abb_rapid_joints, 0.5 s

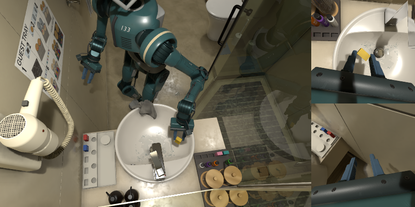R joints 13 13 -51 137 -9 -102 38, 369 -41 982, 66 14 -74, 20 -98 -1, 35. L joints -43 23 64 133 45 -91 22, 183 551 961, 31 31 -90, 72 -70 1, 34. Torso joints 464. Base. Camera 458 641 1912, -29 -30 -91, -76 64 3
T_ROB_R: MoveAbsJ [13.3,12.6,-50.6,136.8,-9.4,-102.5,38.4], vmax, fine, tool0;
T_ROB_R: g_MoveTo 35.2;
T_ROB_L: MoveAbsJ [-42.6,23.4,63.7,132.7,44.6,-91.2,21.7], vmax, fine, tool0;
T_ROB_L: g_MoveTo 33.6;
Set_torso [464.2];
Set_base [0.0,0.0,0.0];

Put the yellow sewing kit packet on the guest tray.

T_ROB_L: MoveAbsJ [-38.6,24.7,72.8,111.8,33.6,-88.0,31.1], vmax, fine, tool0;
T_ROB_L: g_MoveTo 30.0;
Set_base [0.1,-0.1,0.0];
